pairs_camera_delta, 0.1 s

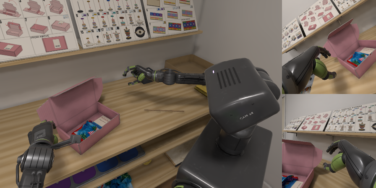R -71 -82 959, -84 48 23, -47 -88 10, 40, tips 15 20 124, 24 74 125, 7 75 125, -10 40 66, -21 39 60. L -329 164 672, -13 42 90, 46 83 -32, 62, tips 15 -9 125, 24 -86 126, 6 -86 126, -10 -40 66, -21 -39 59. Base. Camera 1466, 2 -82 -57

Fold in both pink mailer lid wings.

R: position x=-14 y=+0 z=+12 rotation rx=-6.4 ry=+1.9 rz=+0.6 grip=+1 thumb thumb_x=+0 thumb_y=-1 thumb_z=+0 index index_x=+0 index_y=+0 index_z=+0 middle middle_x=+0 middle_y=+0 middle_z=+0 ring ring_x=+0 ring_y=+1 ring_z=+0 little little_x=+0 little_y=+0 little_z=+0 | L: position x=-17 y=-5 z=+8 rotation rx=+4.2 ry=-0.2 rz=-8.4 grip=-18 thumb thumb_x=+0 thumb_y=-10 thumb_z=+0 index index_x=+0 index_y=+9 index_z=+0 middle middle_x=+0 middle_y=+12 middle_z=+0 ring ring_x=+0 ring_y=+0 ring_z=+0 little little_x=+0 little_y=-1 little_z=+0 | base forward=+0 left=+0 turn_left=+0.0
